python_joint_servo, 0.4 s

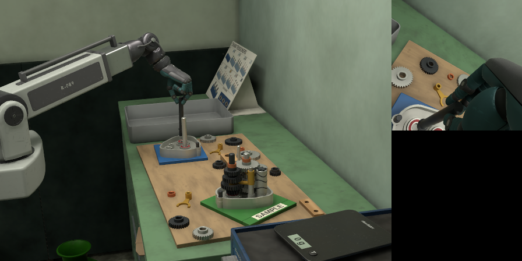R joints -33 101 78 -25 -76 46, 615 290 201, -3 0 -100, 98 -21 -3, 7, tips 15 36 121, 24 60 122, 6 57 123, -8 28 65, -17 31 57. Torso joints 680. Base. Camera 305 -1556 695, 18 93 -31, 98 -20 -4
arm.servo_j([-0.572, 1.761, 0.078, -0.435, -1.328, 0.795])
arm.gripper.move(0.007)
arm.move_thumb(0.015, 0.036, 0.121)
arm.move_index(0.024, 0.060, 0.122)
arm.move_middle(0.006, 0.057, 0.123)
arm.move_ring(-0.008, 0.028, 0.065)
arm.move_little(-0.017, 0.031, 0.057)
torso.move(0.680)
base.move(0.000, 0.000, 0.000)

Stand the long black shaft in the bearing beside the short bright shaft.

arm.servo_j([-0.574, 1.722, 0.074, -0.435, -1.291, 0.813])
arm.gripper.move(0.000)
arm.move_thumb(0.016, 0.048, 0.117)
arm.move_index(0.023, 0.053, 0.121)
arm.move_middle(0.005, 0.050, 0.120)
arm.move_ring(-0.009, 0.029, 0.064)
arm.move_little(-0.016, 0.031, 0.057)
